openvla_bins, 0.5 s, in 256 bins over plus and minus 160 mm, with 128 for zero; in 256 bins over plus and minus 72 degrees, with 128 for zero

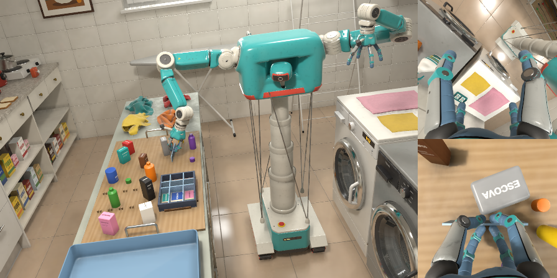R -186 50 1956, -30 83 47, 71 -14 69, 13, tips 0 -13 124, 14 0 123, 0 13 124, -14 0 123. L 704 -354 1683, 12 87 48, -99 13 1, 126, tips 0 73 123, 73 0 123, 0 -73 123, -73 0 123. Base. Camera 996, -12 -87 -47

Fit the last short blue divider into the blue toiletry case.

129 131 130 128 128 128 0 128 142 119 108 128 115 128 108 114 148 128 114 128 128 128 128 128 128 255 128 128 128 128 128 128 128 128 128 128 128 128 128 128 128
